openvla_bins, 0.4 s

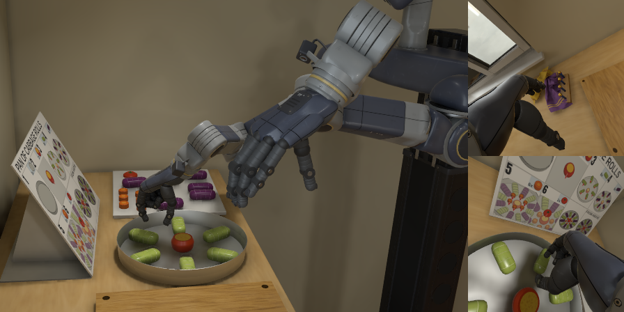R -185 148 1363, -6 94 33, -96 -14 24, 22, tips 14 21 124, 15 73 125, 6 44 73, -10 41 64, -22 39 57. L 54 43 779, -5 94 32, 91 -9 41, 96, tips 15 12 123, 21 -106 124, 4 -106 125, -13 -107 122, -28 -104 102. Base. Camera 675, 5 -95 -32

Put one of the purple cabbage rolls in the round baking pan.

147 109 203 134 29 94 59 128 128 128 128 128 128 128 128 128 128 127 130 129 128 129 128 128 129 128 128 128 255 128 128 128 128 128 128 128 128 128 128 128 128 128 128 128 128 128 128
